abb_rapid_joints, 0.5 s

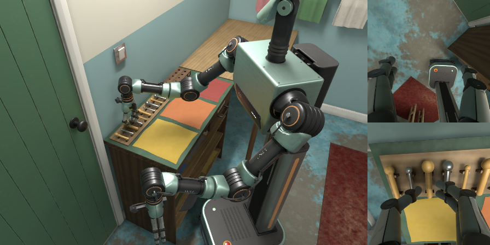R joints 34 18 68 15 -103 124, 579 -383 863, 0 0 -100, -65 -76 0, 27, tips 0 -22 146, 12 21 147, -12 21 147. L joints 27 0 88 0 -116 90, 545 237 894, 0 0 -100, 0 -100 0, 126, tips 0 75 145, 12 -74 147, -12 -74 147. Torso joints 741. Base. Camera 581 764 1828, -19 -73 -66, -97 24 1
T_ROB_R: MoveAbsJ [34.1,18.1,68.3,15.3,-103.1,124.1], vmax, fine, tool0;
T_ROB_R: g_MoveTo 26.7;
T_ROB_R: Set_thumb [0.0,-22.4,145.6];
T_ROB_R: Set_index [11.5,21.3,146.6];
T_ROB_R: Set_middle [-11.5,21.3,146.6];
T_ROB_L: MoveAbsJ [27.5,0.0,88.2,-0.1,-115.5,90.0], vmax, fine, tool0;
T_ROB_L: g_MoveTo 126.1;
T_ROB_L: Set_thumb [0.0,75.2,145.4];
T_ROB_L: Set_index [11.5,-74.1,146.5];
T_ROB_L: Set_middle [-11.5,-74.1,146.5];
Set_torso [741.4];
Set_base [0.0,0.0,0.0];

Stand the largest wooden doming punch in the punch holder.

T_ROB_R: MoveAbsJ [33.3,17.6,65.1,14.8,-99.3,123.5], vmax, fine, tool0;
T_ROB_R: Set_thumb [0.0,-22.7,145.8];
T_ROB_R: Set_index [11.5,21.1,146.9];
T_ROB_R: Set_middle [-11.5,21.1,146.9];
Set_base [0.0,0.1,0.0];
